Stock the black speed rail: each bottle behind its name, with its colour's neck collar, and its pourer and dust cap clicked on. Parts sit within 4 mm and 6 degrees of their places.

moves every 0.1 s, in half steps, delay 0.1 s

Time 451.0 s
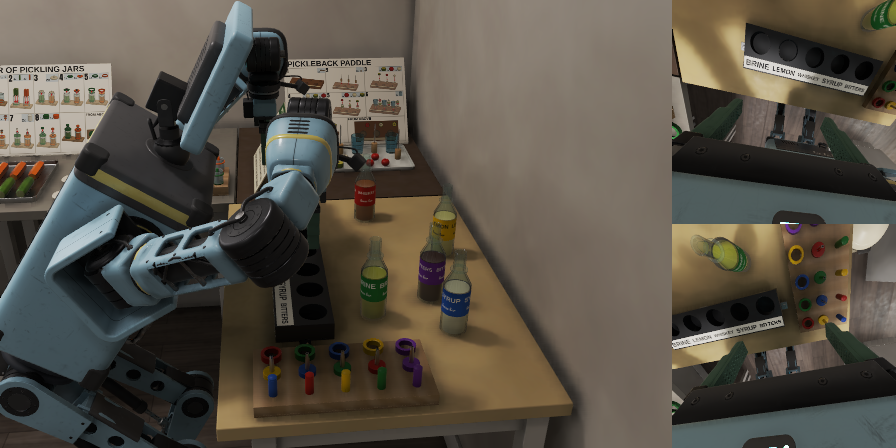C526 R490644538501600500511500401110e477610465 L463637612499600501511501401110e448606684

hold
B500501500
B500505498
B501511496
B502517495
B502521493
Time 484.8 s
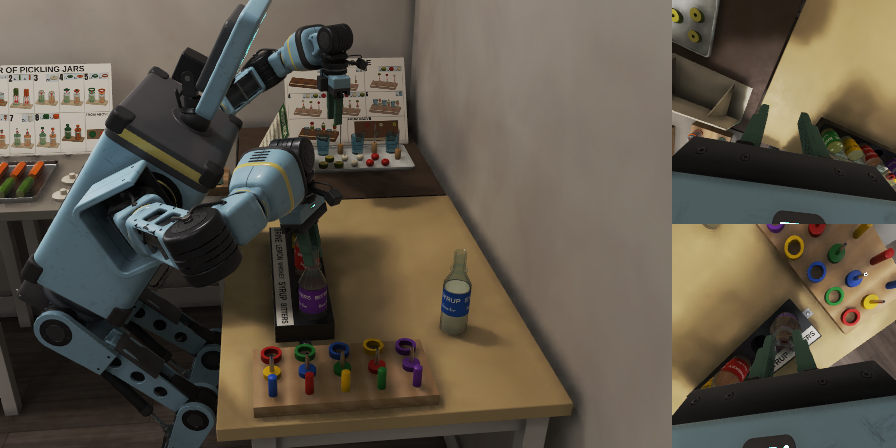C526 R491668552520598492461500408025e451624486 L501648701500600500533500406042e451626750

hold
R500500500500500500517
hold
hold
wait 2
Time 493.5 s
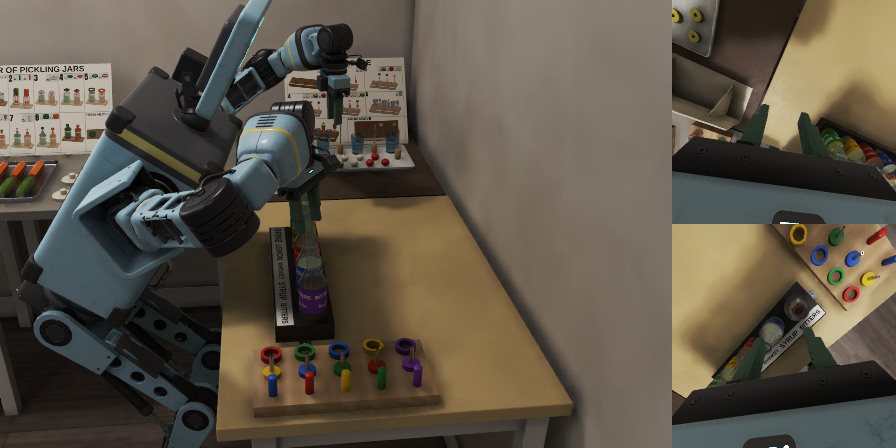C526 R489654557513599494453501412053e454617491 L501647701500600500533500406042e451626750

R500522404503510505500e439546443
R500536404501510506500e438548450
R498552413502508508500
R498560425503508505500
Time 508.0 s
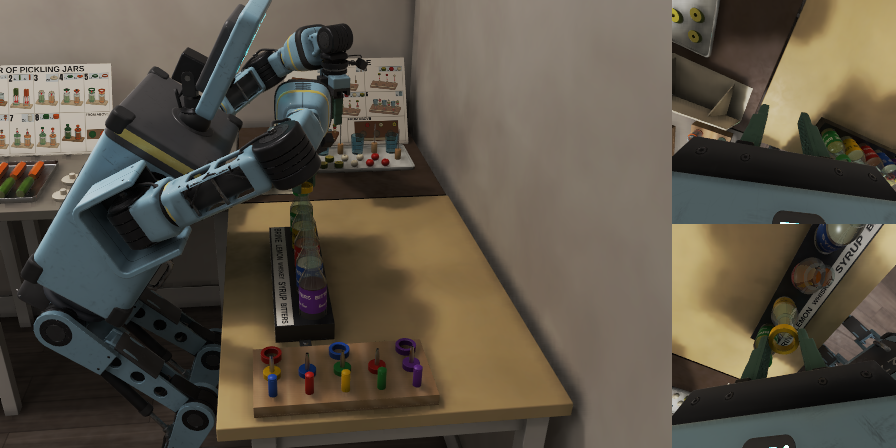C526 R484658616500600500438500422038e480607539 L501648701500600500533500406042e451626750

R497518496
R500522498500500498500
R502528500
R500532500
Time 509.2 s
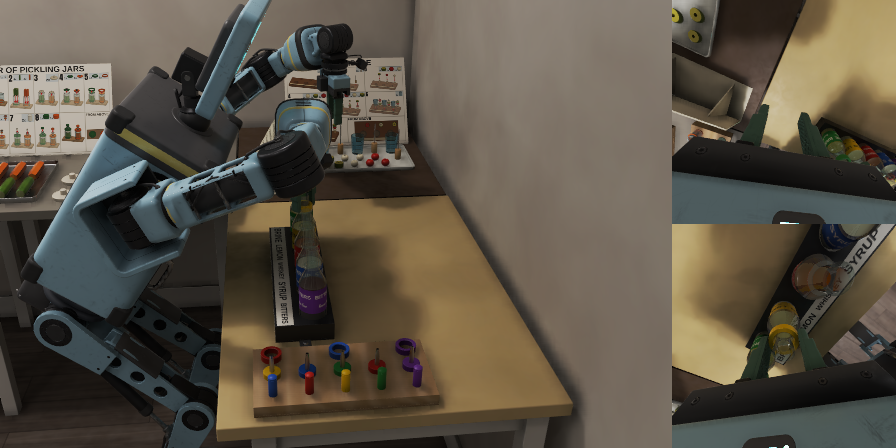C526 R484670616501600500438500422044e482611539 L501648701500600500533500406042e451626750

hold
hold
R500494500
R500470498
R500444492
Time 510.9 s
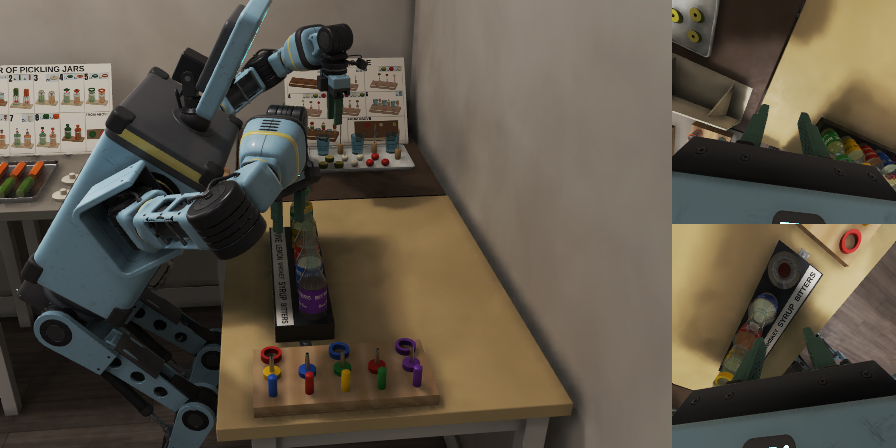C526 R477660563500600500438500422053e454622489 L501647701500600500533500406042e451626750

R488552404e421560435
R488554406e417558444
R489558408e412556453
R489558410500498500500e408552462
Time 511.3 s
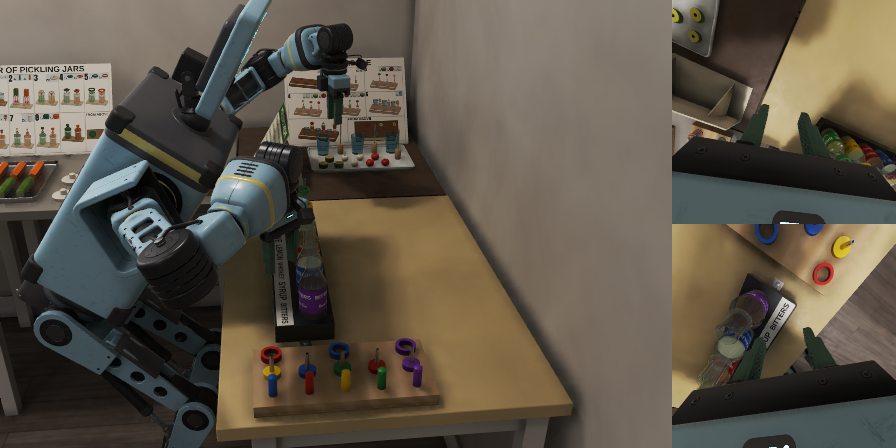C526 R475671542500600500438500422053e435635476 L501647701500600500533500406042e451626750

R489556417
R490552424
R493544438
R494534452
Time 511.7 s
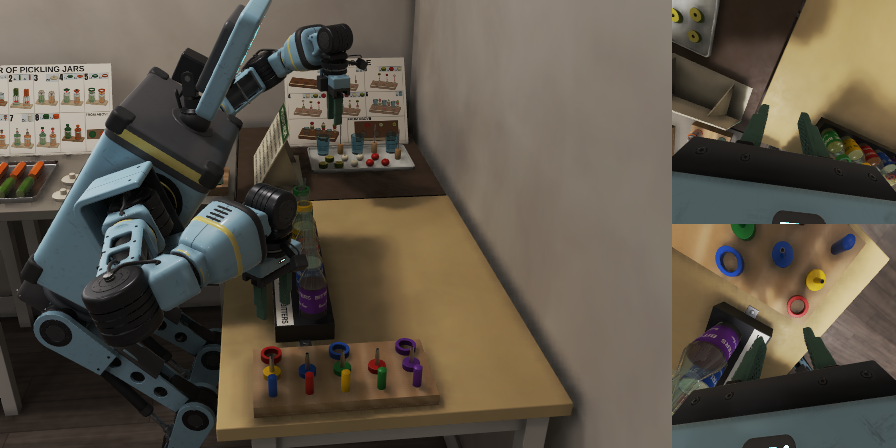C526 R473684525500600500438500421053e417644471 L501647701500600500533500406042e451626750

R497518474
hold
hold
hold
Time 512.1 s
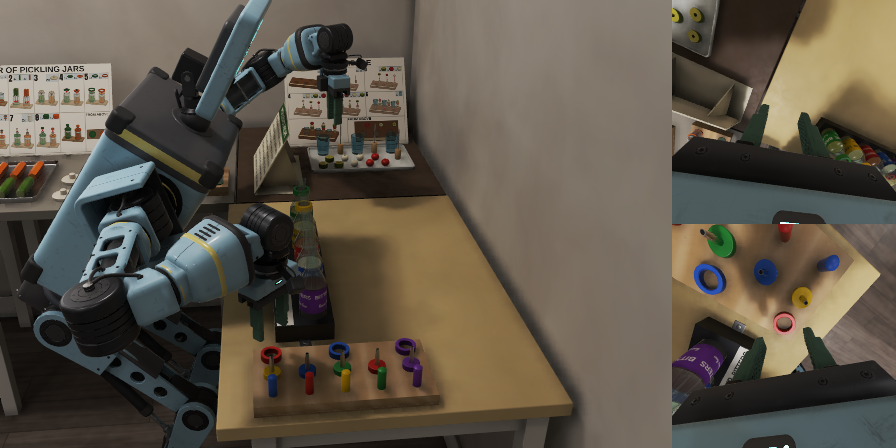C526 R472687520500600500438500421053e414645471 L501648701500600500533500406042e451626750

R500500500
R500502500
R500518500
R500534500
R500546500
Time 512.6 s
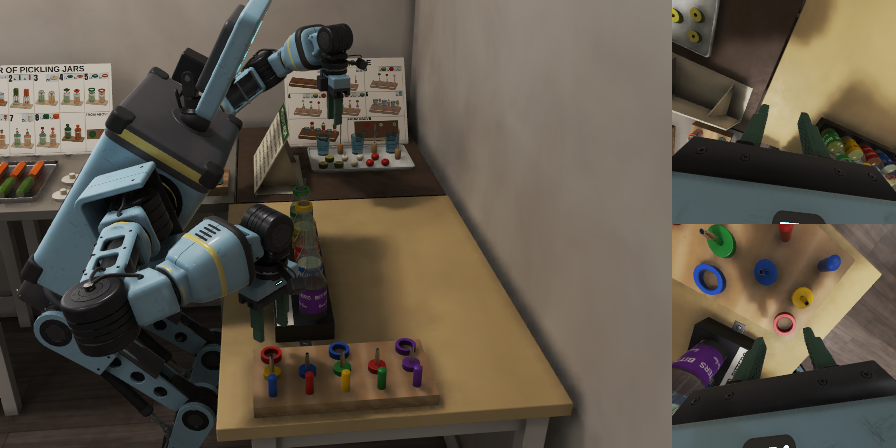C526 R472690520500600500438500421053e414645471 L501648701500600500533500406042e451626750

R500552500
R500546500
R498534498
R498520500
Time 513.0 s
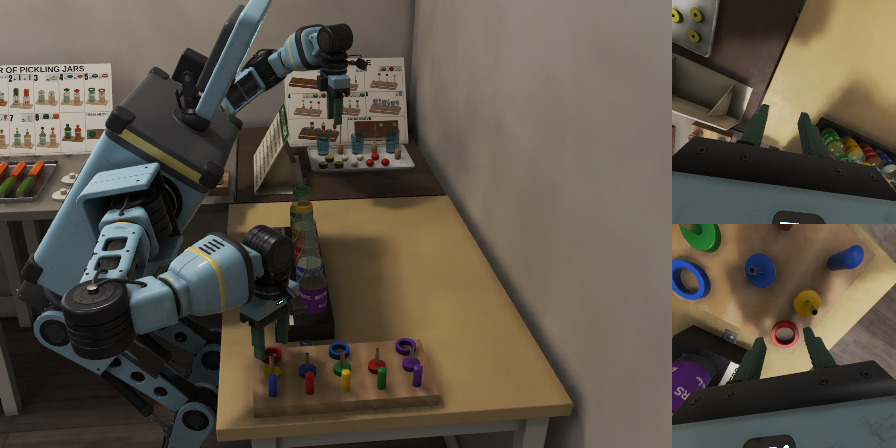C526 R472700520500600500438500421053e413647471 L501648701500600500533500406042e451626750

R500510500
hold
hold
R500500500500500500460
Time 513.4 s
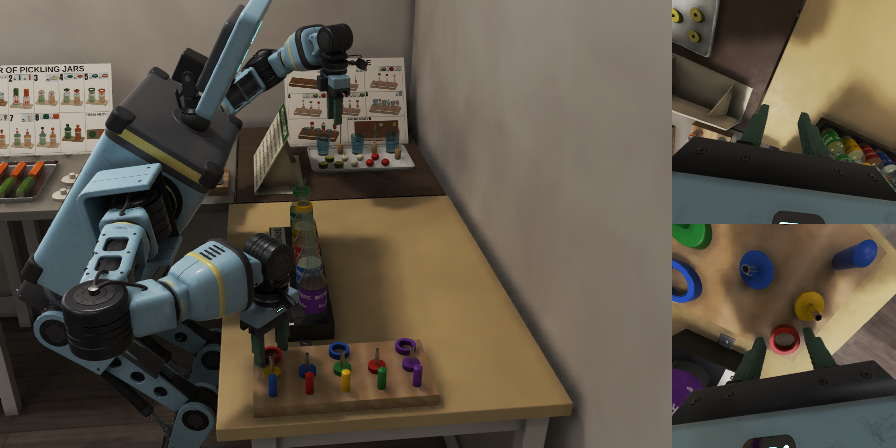C526 R472702520500600500438500421053e413647471 L501648701500600500533500406042e451626750

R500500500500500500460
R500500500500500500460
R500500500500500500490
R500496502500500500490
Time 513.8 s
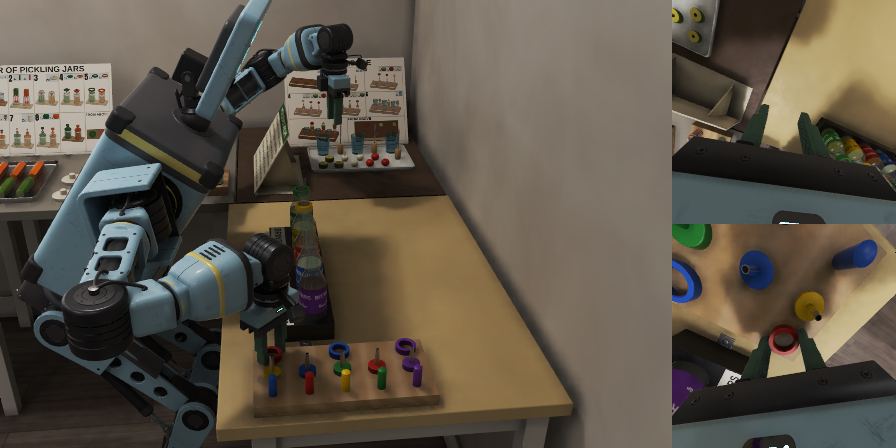C526 R472702520500600500438500421038e413647471 L501648701500600500533500406042e451626750

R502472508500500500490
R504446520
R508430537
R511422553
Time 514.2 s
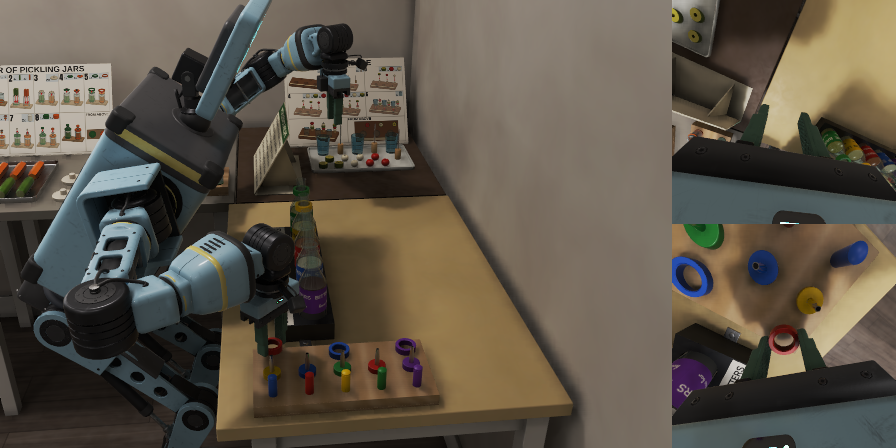C526 R473694523500600500438500421038e417645471 L501648701500600500533500406042e451626750

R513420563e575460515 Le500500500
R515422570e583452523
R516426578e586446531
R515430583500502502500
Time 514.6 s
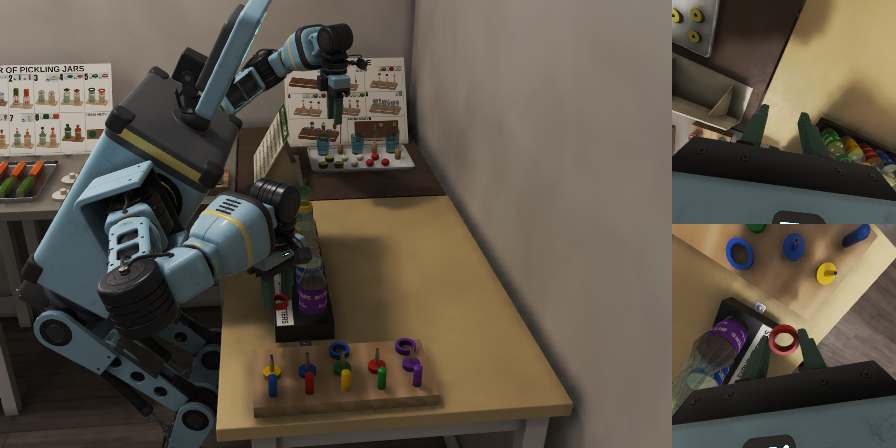C526 R475676537500600500438500421038e435635476 L501648701500600500533500406042e451626750

R516436587
R519442590
R520448594e577442566
R518456596e570444571
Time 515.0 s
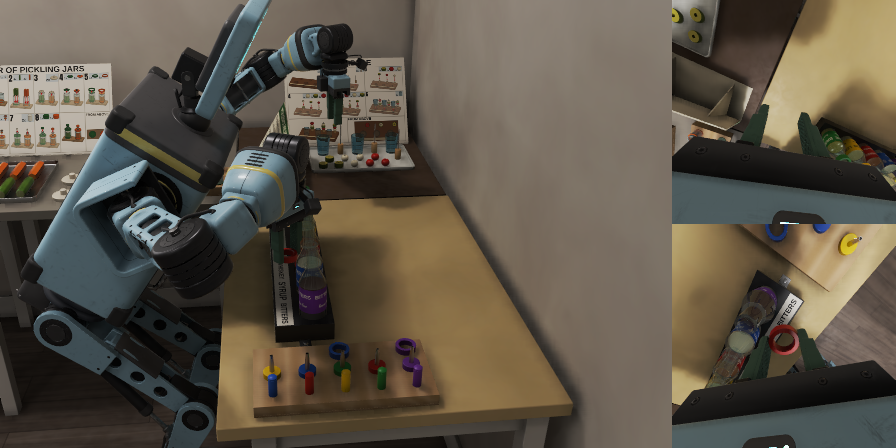C526 R479663557499600500438499422038e454622489 L501648701500600500533500406042e451626750

R519468600e568450580
R520478604e565458584
R519490602e559468586
R518498594e550478581
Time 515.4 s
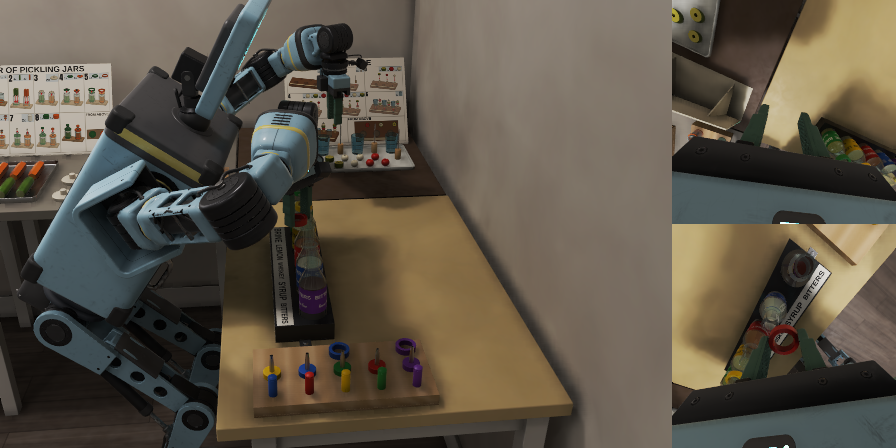C526 R483656579499600499438499422038e468613508 L501648701500600500533500406042e451626750

R516508578e539488567
R512512559
R507510531
hold
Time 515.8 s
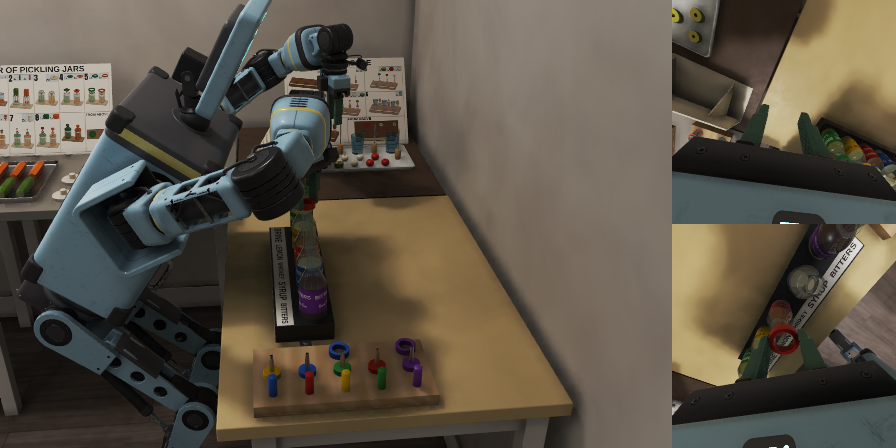C526 R486657595499600500438499422038e475611519 L501648701500600500533500406042e451626750

hold
hold
R498506500
R498514500
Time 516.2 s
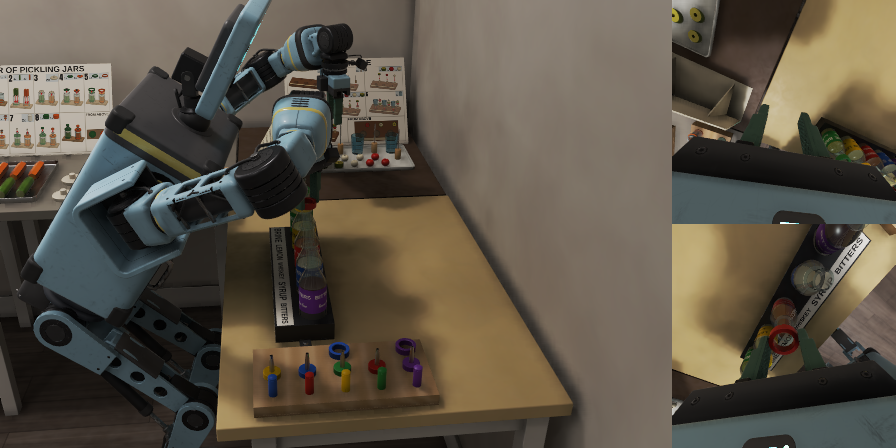C526 R486658595500600500438500422038e475611519 L501648701500600500533500406042e451626750

R498520500
R498522500
R500528500
R500532500
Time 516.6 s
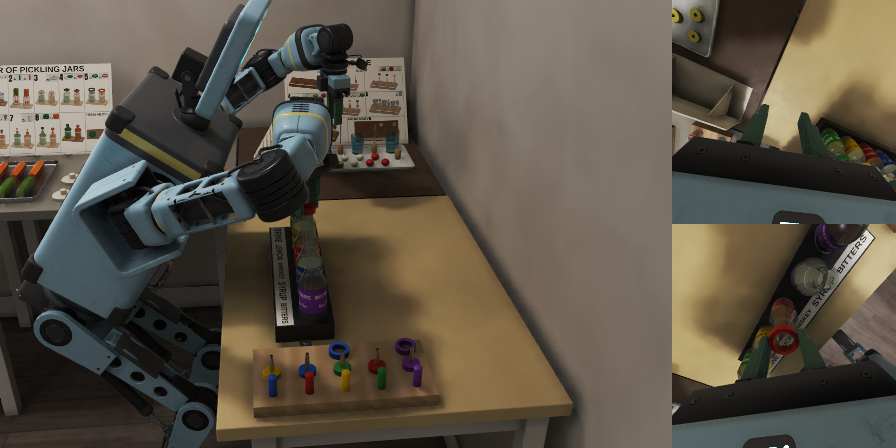C526 R486662595500600500438500422038e476614519 L501648701500600500533500406042e451626750

R500530500
R500524500
R500518500
R500512500
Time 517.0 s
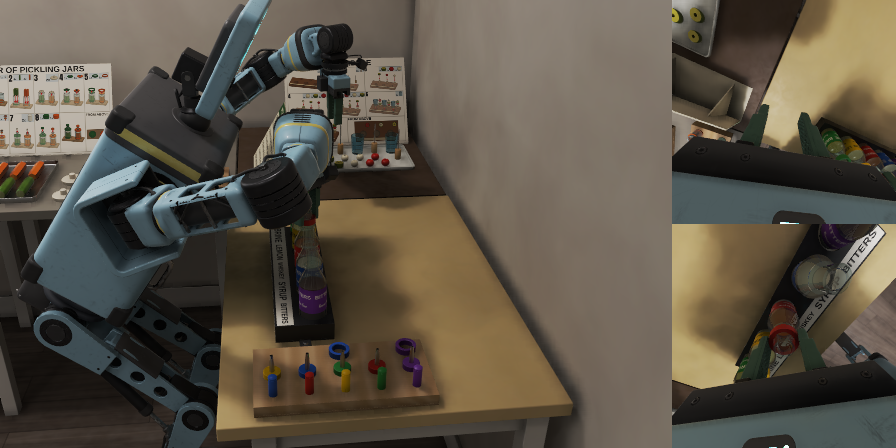C526 R486669595499600500438500422038e477617519 L501648701500600500533500406042e451626750

hold
hold
R500500500500500500515
hold
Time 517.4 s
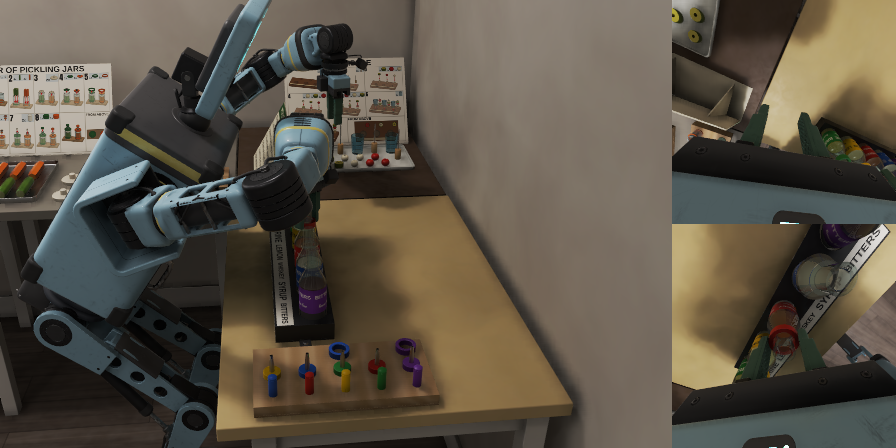C526 R486669595499600500438500422038e477617519 L501648701500600500533500406042e451626750

hold
hold
R500496500
R502474498e491482498
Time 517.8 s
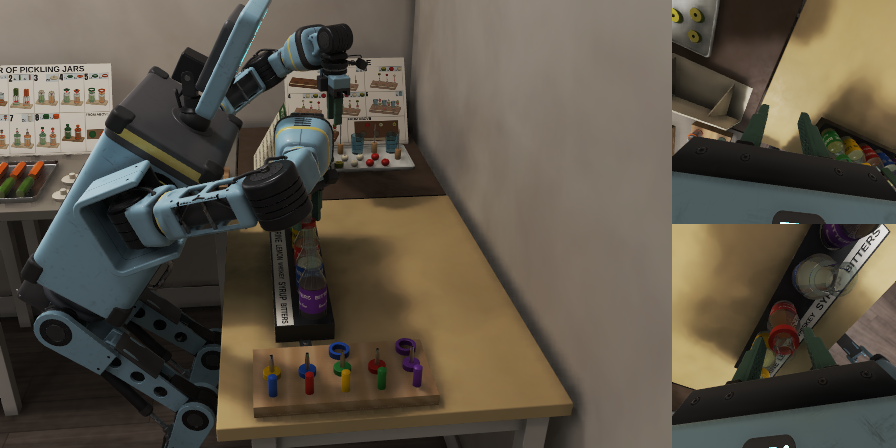C526 R486669595499600500438500422053e477617519 L501648701500600500533500406042e451626750

R502452491
R506442472
R514444448
R520458422
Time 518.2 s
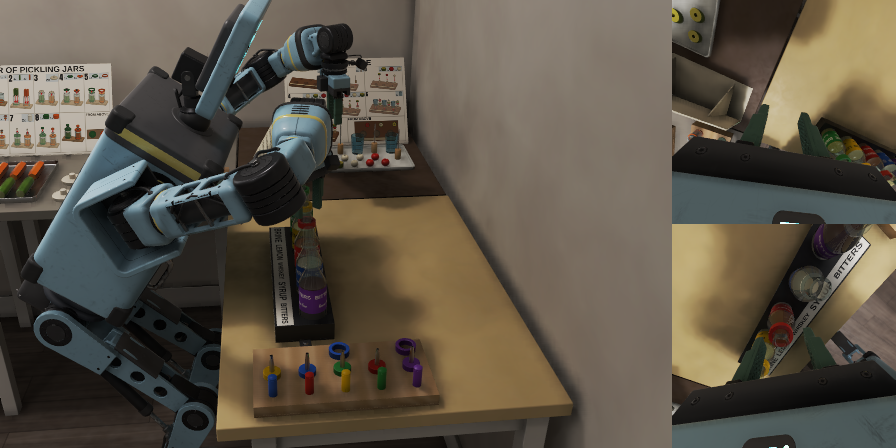C526 R488658589500600500438500422053e473613514 L501648701500600500533500406042e451626750

R525474405e455510430
R525490397e452520428
R525502395e453530430
R527518396e454536436
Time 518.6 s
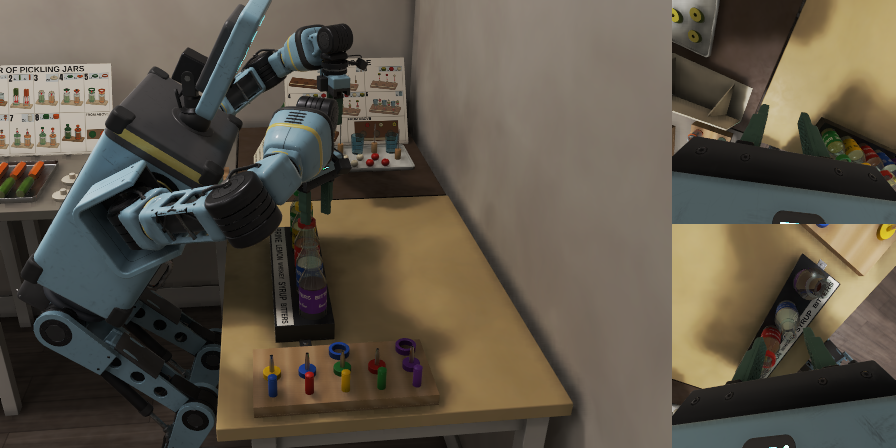C526 R493655567500600501438500422053e463617498 L501647701500600500533500406042e451626750

R526530399e453538442
R525542403500500498500
R524554409
R521564416
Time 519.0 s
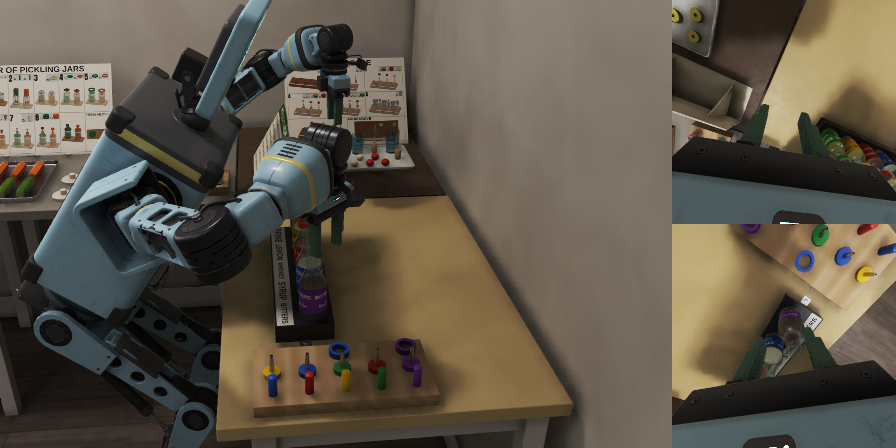C526 R499664545500600501438501422053e452627486 L501648701500600500533500406042e451626750

R520572420
R519576426
R517574433e469528480
R513566446
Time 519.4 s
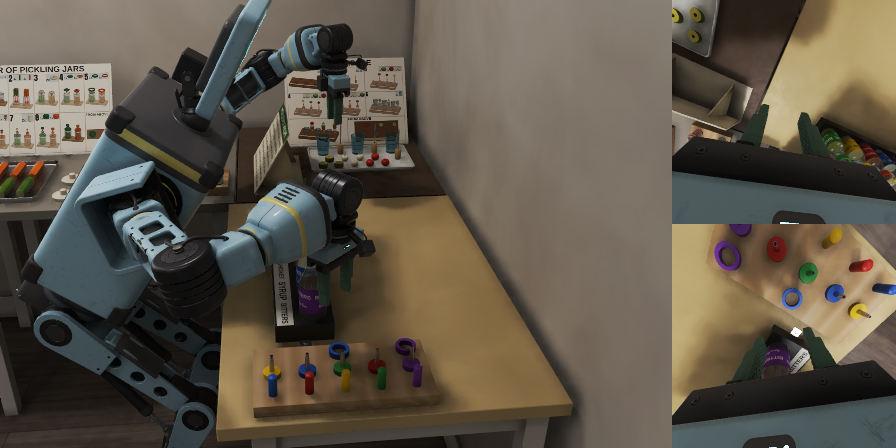C526 R503680529500600501438500422053e444636480 L501648701500600500533500406042e451626750

R510552459
R506530478
hold
R500500500
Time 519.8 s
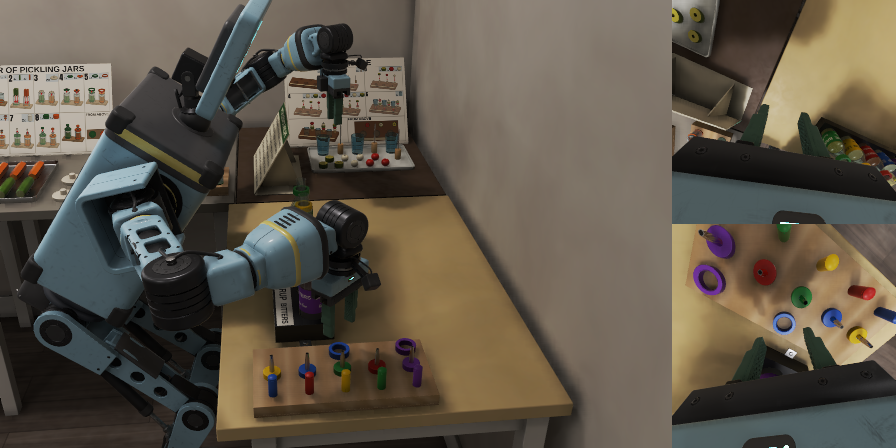C526 R504687523500600500438500422053e442639478 L501648701500600500533500406042e451626750

hold
R500504500
R500528500
R498554500
R498562500
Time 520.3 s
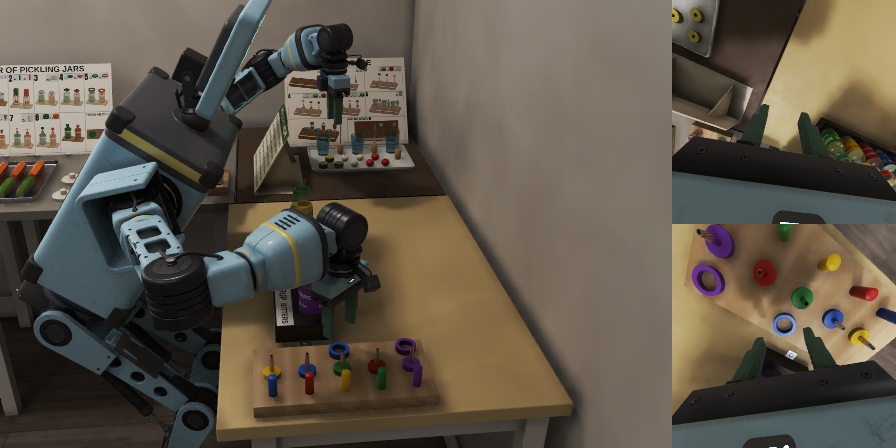C526 R504691523500600500438500422053e442640478 L501648701500600500533500406042e451626750

R500556500
R500536500
R500516500
hold
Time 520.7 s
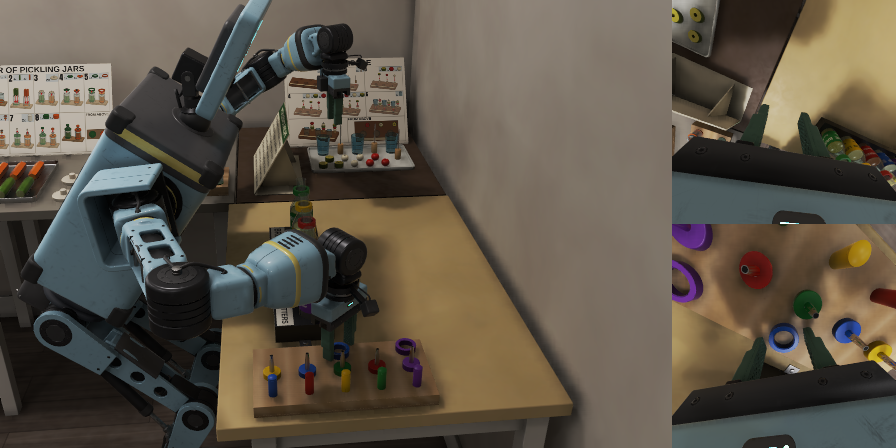C526 R504701523500600500438500422053e442643478 L501648701500600500533500406042e451626750

hold
R500500500500500500460
R500500500500500500460
R500500500500500500460
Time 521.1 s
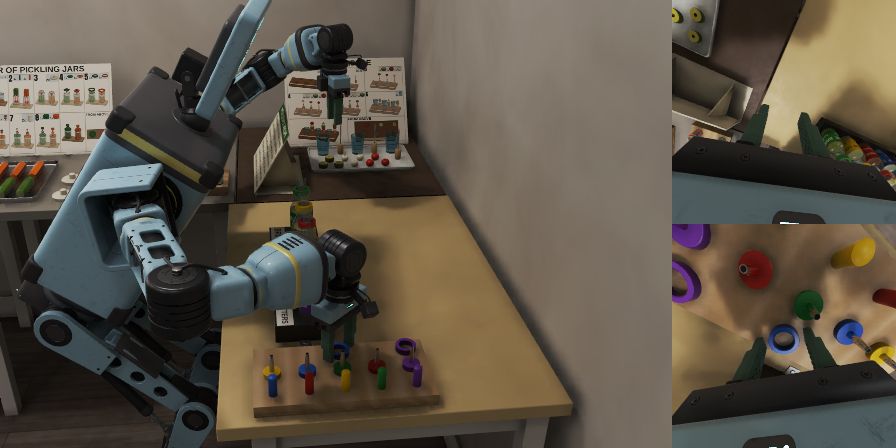C526 R504702523500600500438500422041e442643478 L501648701500600500533500406042e451626750

R500500500500500500490
R500496500500500500490
R499474504500500500490
R496448511
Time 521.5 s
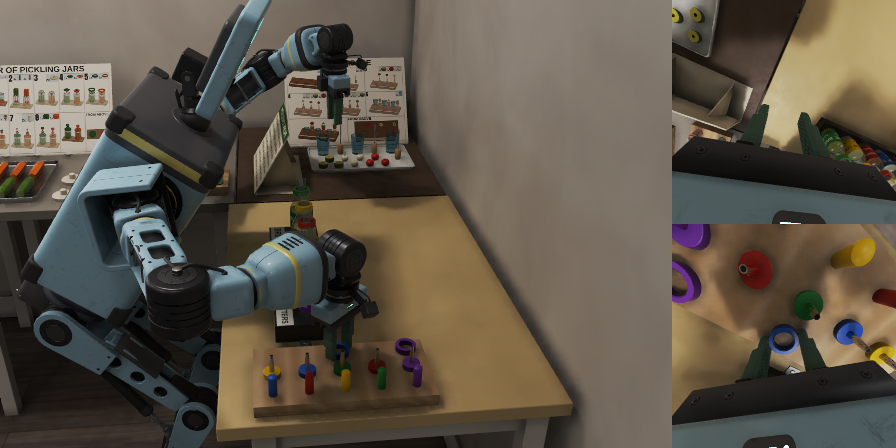C526 R504701523500600500438500422038e442643478 L501648701500600500533500406042e451626750

R494424520e507470505 Le500500500
R492410528
R489404535
R488404541
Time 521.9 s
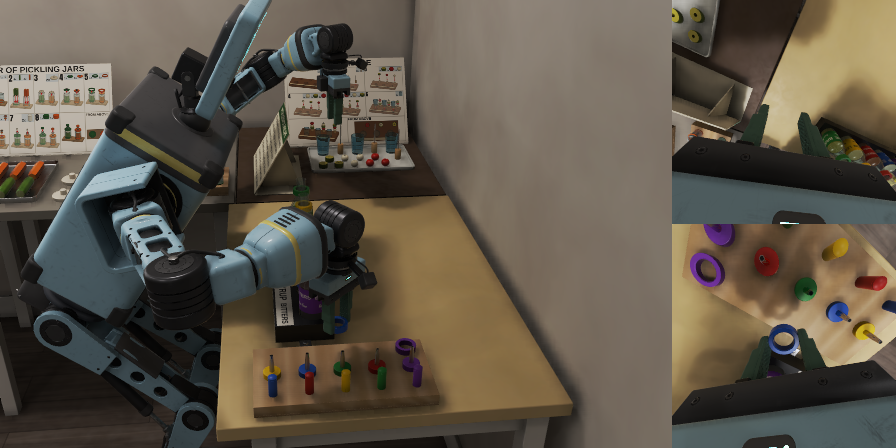C526 R502683528501600500438501422038e444636480 L501648701500600500533500406042e451626750

R486406550
R483410557e530454526
R480422568e533450532
R476438579e539454539
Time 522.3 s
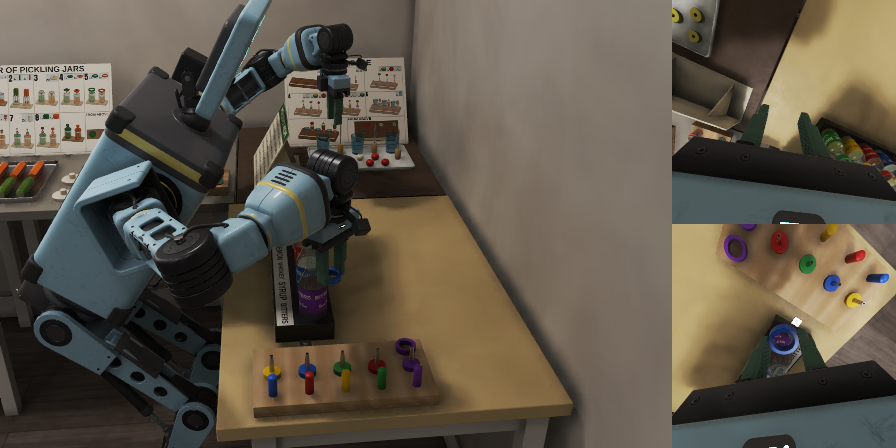C526 R499663540501600500438500422038e450627485 L501648701500600500533500406042e451626750

R473460587e541464540
R472480592e542468544
R472496592500500500500e542472546
R473504585e540476547
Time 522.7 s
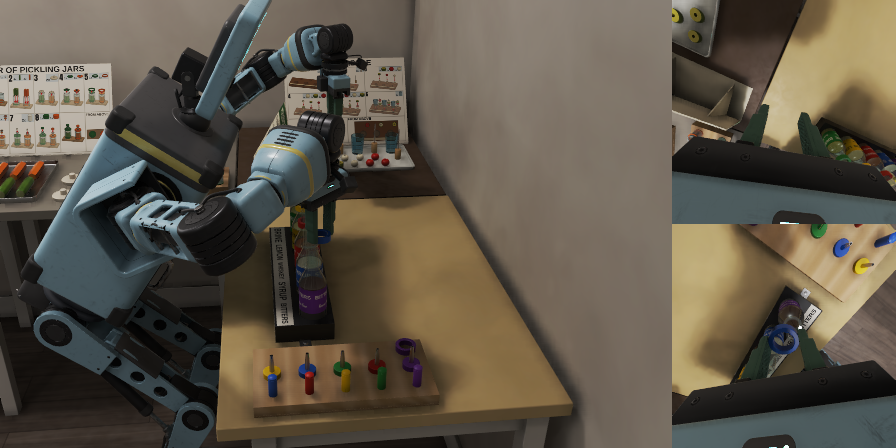C526 R493656559500600500438500422038e460619495 L501648701500600500533500406042e451626750

R476510572e533482540
R481514555e525488532
R490510531
hold
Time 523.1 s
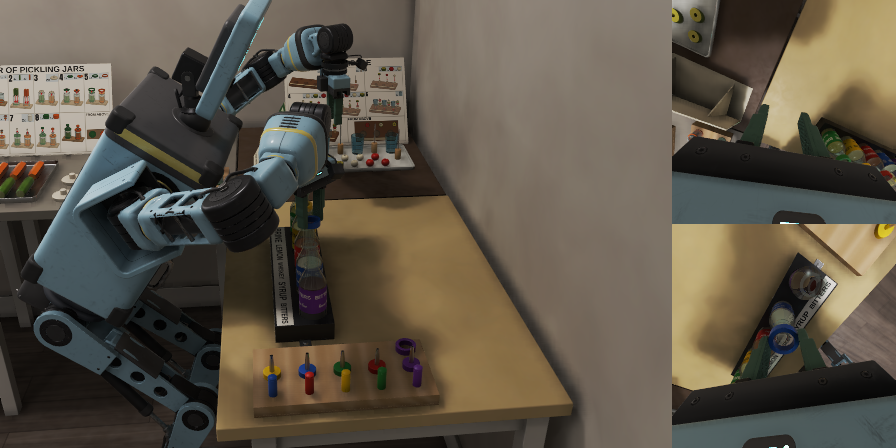C526 R488658574500600499438500422038e465616502 L501647701500600500533500406042e451626750

hold
hold
R500506498
R500514498
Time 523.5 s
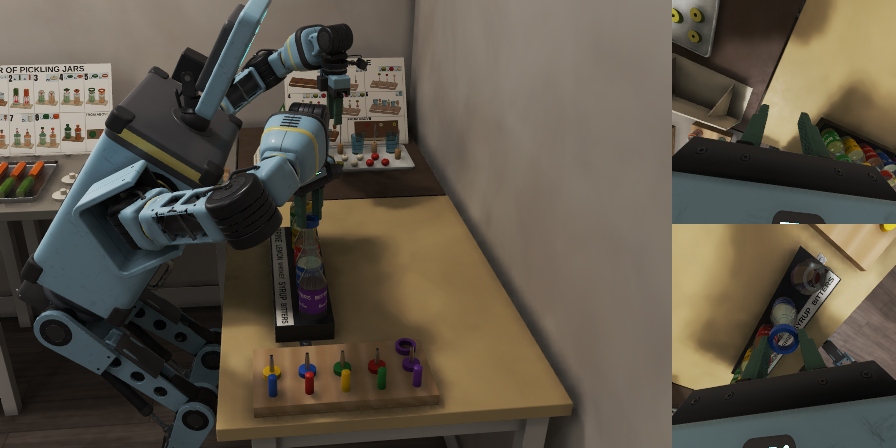C526 R488658574500600500438500422038e465616502 L501648701500600500533500406042e451626750

R500520498
R500522500
R500528500
R500532500
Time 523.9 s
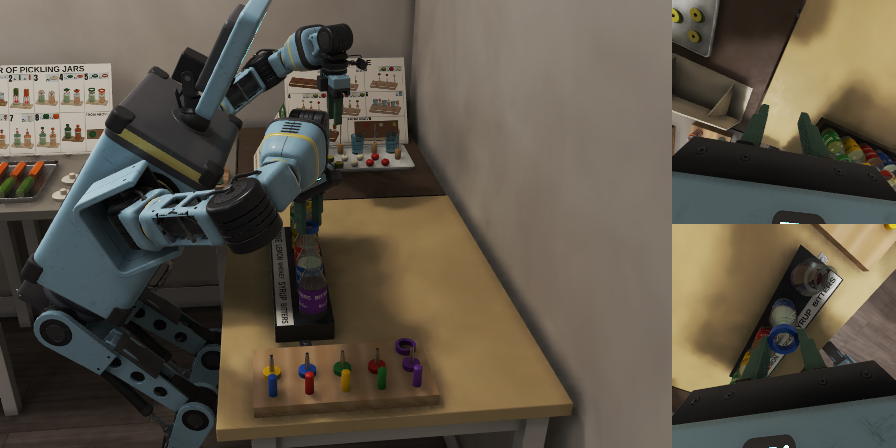C526 R488662574500600500438500422038e466619501 L501648701500600500533500406042e451626750

R500530500
R500524500
R500518500
R500512500
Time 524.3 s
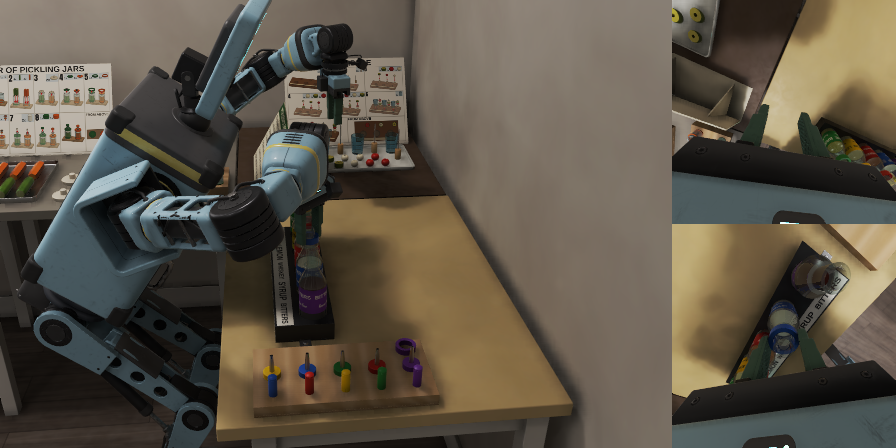C526 R488669574500600500438500422038e467622500 L501648701500600500533500406042e451626750

hold
hold
R500502500500500500515
hold
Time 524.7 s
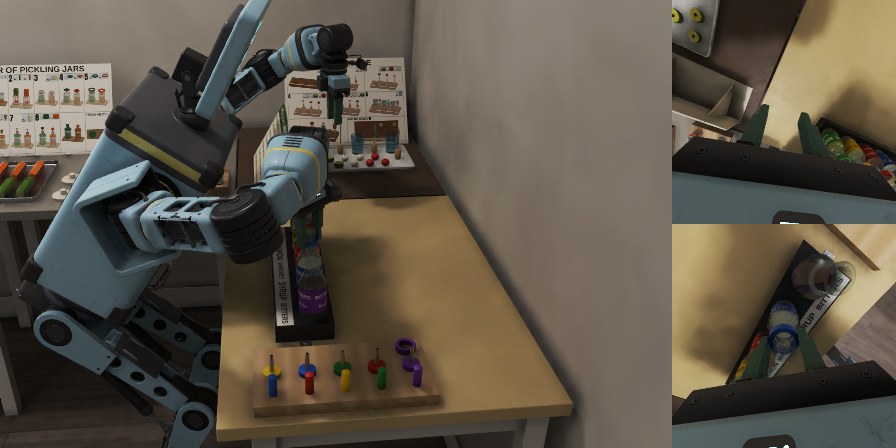C526 R488669574501600500438500422041e467622500 L501648701500600500533500406042e451626750

hold
hold
R500496500
R502480498
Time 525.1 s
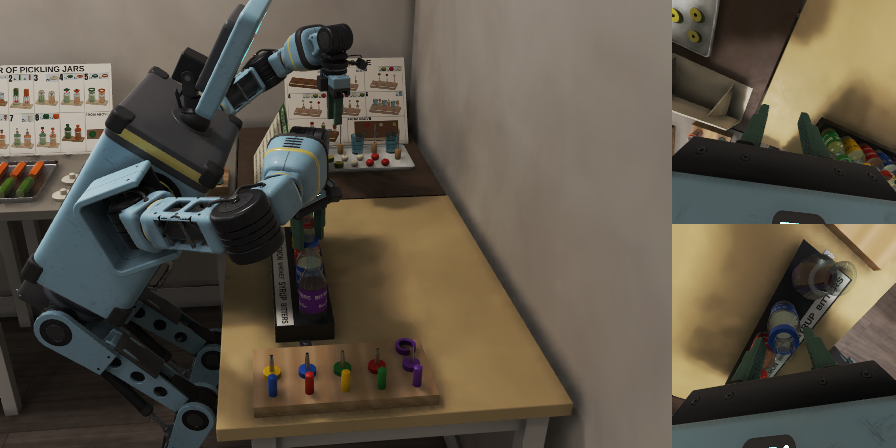C526 R488669574500600500438500422053e467622500 L501648701500600500533500406042e451626750

R505462495e492480502
R522454479e487482495
R543458460e485492489
R561474442e486506482
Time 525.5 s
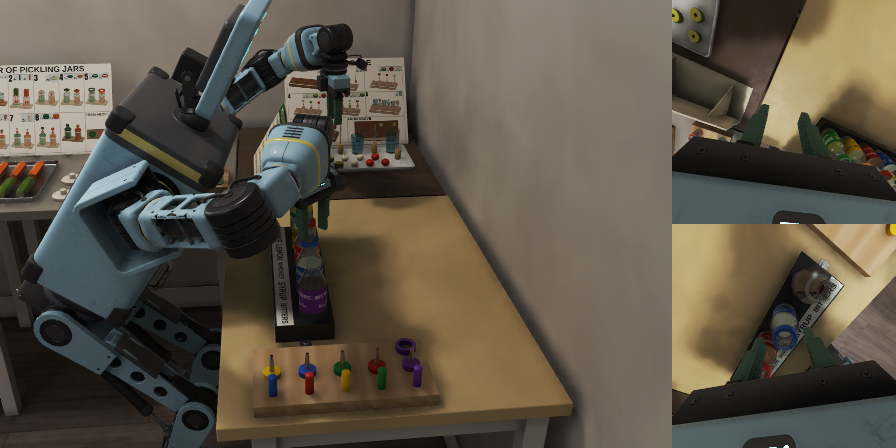C526 R493660569501600500438500422053e464619499 L501647701500600500533500406042e451626750

R571492430e488514482
R575512427
R577528427
R573542429498498500500
